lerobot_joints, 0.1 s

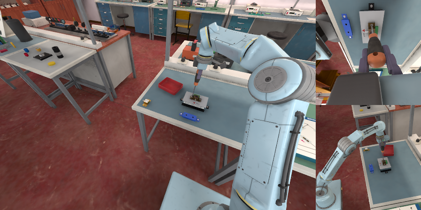R joints -7 38 35 66 -52 98 -92, 594 249 223, 1 -1 -100, 98 20 1, 30. Torso joints 413. Camera 11 218 599, 60 28 -75, 42 -91 0
{"j1.pos": -7.0, "j2.pos": 38.2, "j3.pos": 35.2, "j4.pos": 65.8, "j5.pos": -51.7, "j6.pos": 98.2, "j7.pos": -92.4, "grip.pos": 42, "t1.pos": 413.0}

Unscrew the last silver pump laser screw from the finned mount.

{"j1.pos": -4.1, "j2.pos": 38.8, "j3.pos": 39.5, "j4.pos": 66.7, "j5.pos": -54.7, "j6.pos": 98.2, "j7.pos": -115.6, "grip.pos": 31, "t1.pos": 412.3}
